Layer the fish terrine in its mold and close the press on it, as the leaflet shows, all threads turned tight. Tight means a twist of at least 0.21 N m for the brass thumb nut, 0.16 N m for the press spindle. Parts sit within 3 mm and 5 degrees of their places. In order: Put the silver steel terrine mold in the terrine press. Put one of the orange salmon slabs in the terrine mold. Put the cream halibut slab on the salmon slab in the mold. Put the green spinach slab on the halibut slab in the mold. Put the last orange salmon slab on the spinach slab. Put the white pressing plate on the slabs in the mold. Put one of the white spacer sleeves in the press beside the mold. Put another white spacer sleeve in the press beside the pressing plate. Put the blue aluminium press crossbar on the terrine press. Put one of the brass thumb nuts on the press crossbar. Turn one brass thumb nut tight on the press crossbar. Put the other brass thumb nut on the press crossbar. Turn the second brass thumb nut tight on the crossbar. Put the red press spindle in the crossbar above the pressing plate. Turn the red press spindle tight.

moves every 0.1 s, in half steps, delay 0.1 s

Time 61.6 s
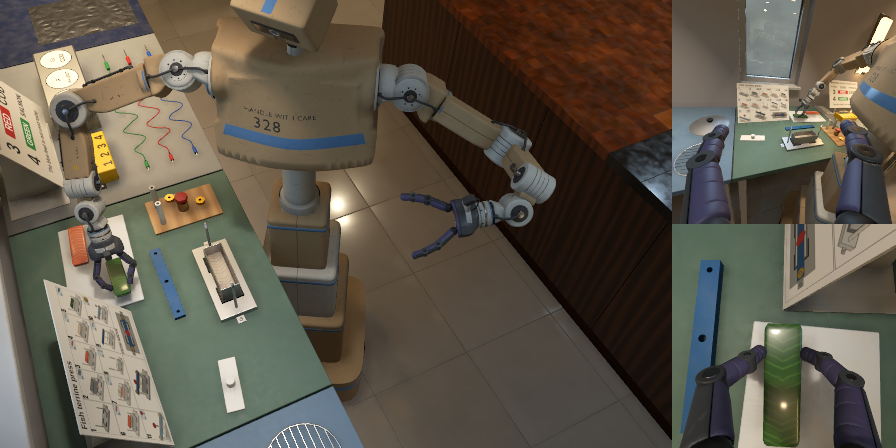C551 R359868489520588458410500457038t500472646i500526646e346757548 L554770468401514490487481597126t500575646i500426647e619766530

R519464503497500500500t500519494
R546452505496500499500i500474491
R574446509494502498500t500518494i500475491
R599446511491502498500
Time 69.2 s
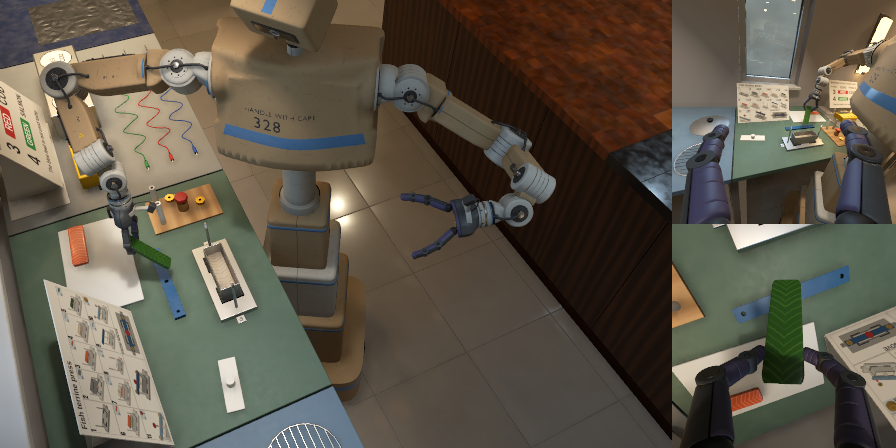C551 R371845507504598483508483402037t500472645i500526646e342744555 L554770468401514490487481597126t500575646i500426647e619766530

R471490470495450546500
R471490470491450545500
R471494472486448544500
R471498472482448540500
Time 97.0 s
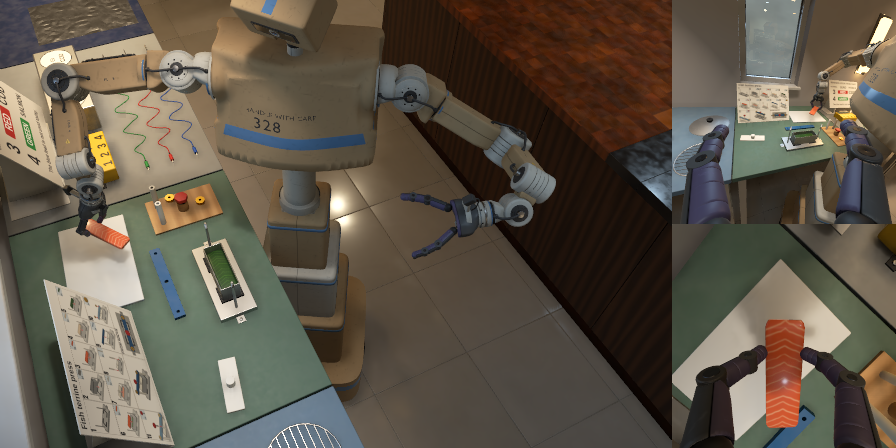C551 R335855529475596509542503591037t500473645i500527646e342745557 L554770468401514490487481597126t500575646i500426647e619767530

R610446468497416500500
R612448465498416499500
R612450462505418491500
R609454462512420484500e507512448
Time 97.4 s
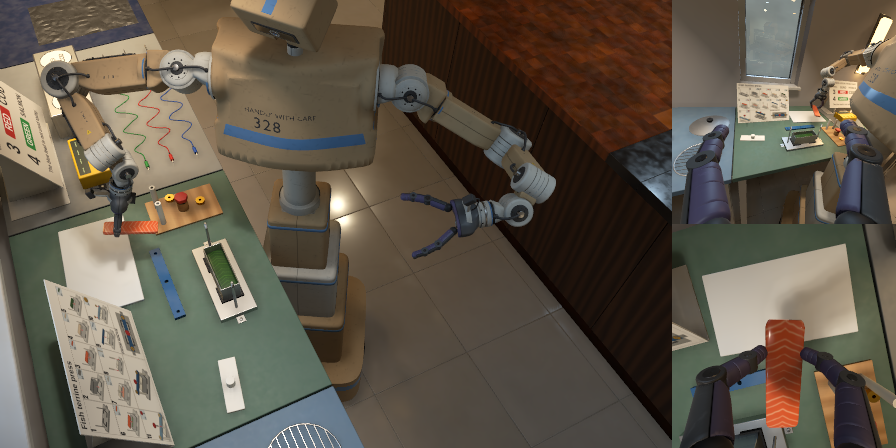C551 R357843521473596491484505599037t500473645i500527646e342745556 L554770468401514490487481597126t500575646i500426647e619767530

R606456462514420478500
R602462464514420475500
R604466465511420475500
R607468465507420477500
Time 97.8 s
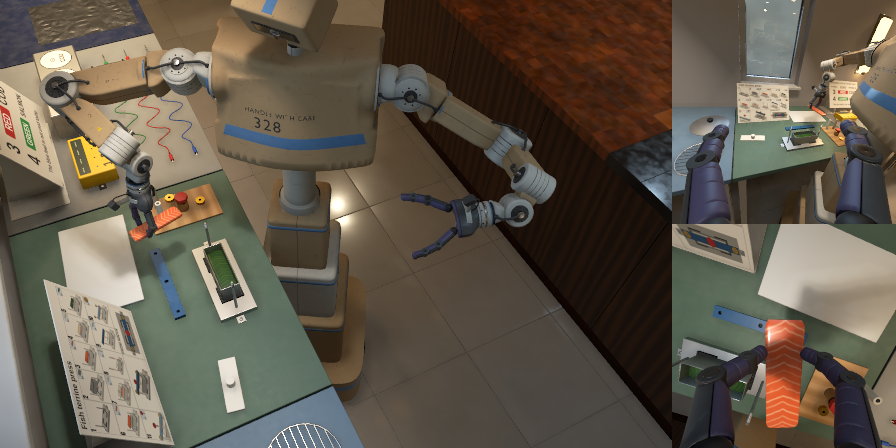C551 R382834512494599487428505569037t500473645i500527646e344747546 L554770468401514490487481597126t500575646i500426647e619766530

R613472463500418482500e528504416
R613480460493418486500e537496405
R616490460485418493500e547492396
R615502461477422496500e559510403
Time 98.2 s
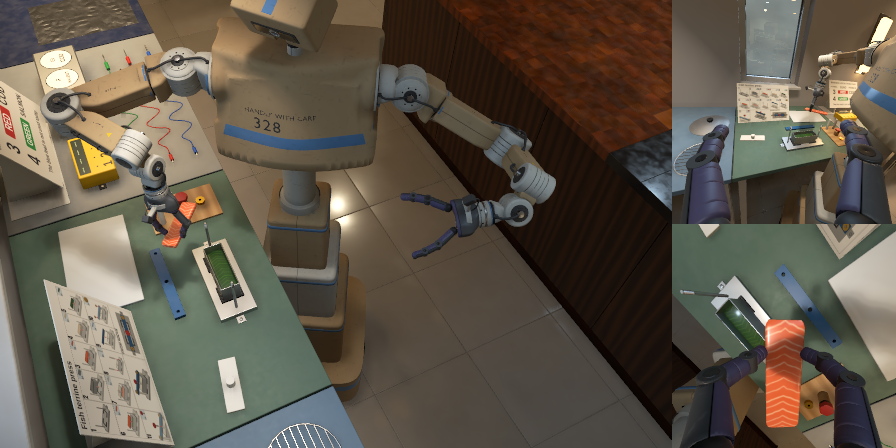C551 R405829504513599490403515519037t500473645i500527646e349748530 L554770468401514490487481597126t500575646i500426647e619767530

R611524466467428498500e561536423
R600548473463436500500
R571570482472458499500
R547582488483478498500
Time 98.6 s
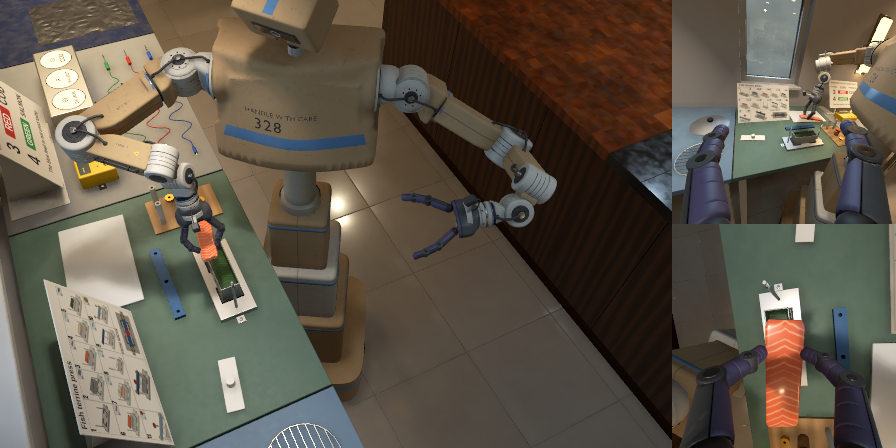C551 R428833496521596480407513465037t500473645i500527646e361754513 L554770468401514490487481597126t500575646i500426647e619766530

R520570496
R506550500
R499522502
hold
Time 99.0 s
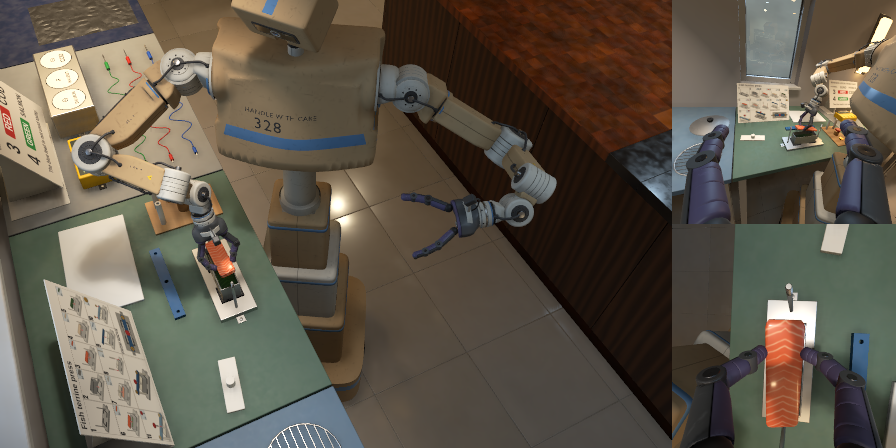C551 R435848493524594475411510455037t500473645i500527646e365766515 L554770468401514490487481597126t500575646i500426647e619767530

R496500502500500500500
hold
hold
hold
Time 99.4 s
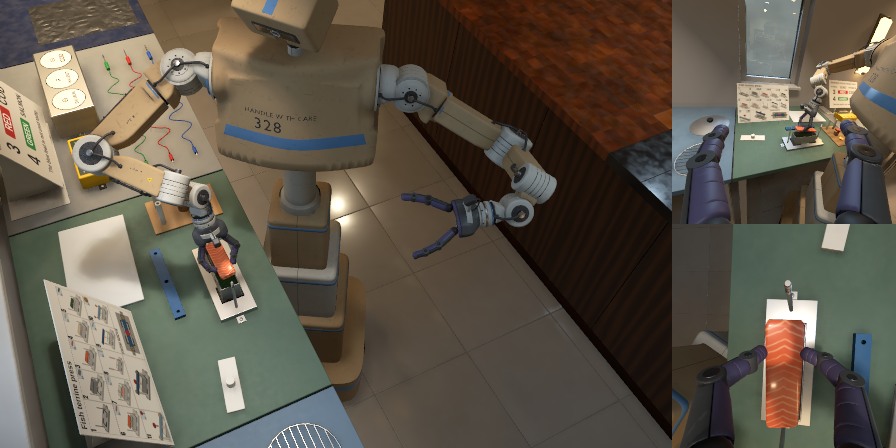C551 R435849493524594475411510455037t500473645i500527646e365767516 L554770468401514490487481597126t500575646i500426647e619766530

Rt500517495
hold
R496496505
hold
hold
